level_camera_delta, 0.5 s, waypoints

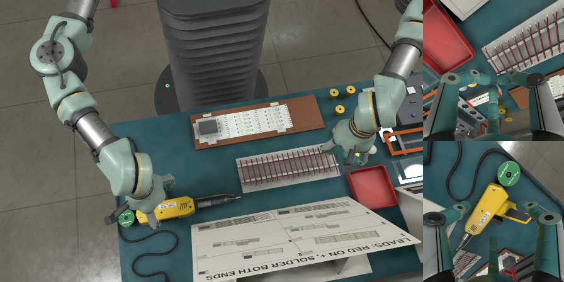R -162 878 203, 0 100 1, -25 -1 97, 91, tips 0 -54 147, 46 27 147, -46 27 146. L 322 891 339, 0 100 1, -98 0 -17, 13, tips 0 14 133, 13 -7 133, -13 -7 133. Base. Camera 951, -2 92 38, 100 2 0

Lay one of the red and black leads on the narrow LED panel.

R500504500500500500501t500500500i500500500m500500500 L499518499500500500501t500501499i500500500m500500500
